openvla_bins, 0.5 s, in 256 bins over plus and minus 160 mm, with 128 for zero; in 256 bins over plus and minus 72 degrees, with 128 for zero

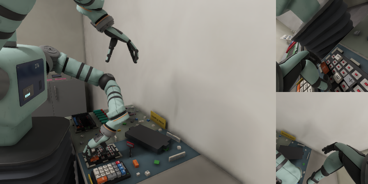R -60 -117 606, -2 95 30, 99 -1 12, 81, tips 13 -10 103, 18 89 104, 3 90 105. L -173 268 690, -2 94 35, 87 -16 47, 25, tips 13 -13 91, 14 -64 92, 5 -37 56. Base. Camera 1297, 2 -95 -30

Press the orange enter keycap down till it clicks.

128 128 128 128 128 128 255 128 128 128 128 128 128 128 128 128 141 128 136 138 128 129 80 128 128 128 128 128 128 128 128 130 128 128 128
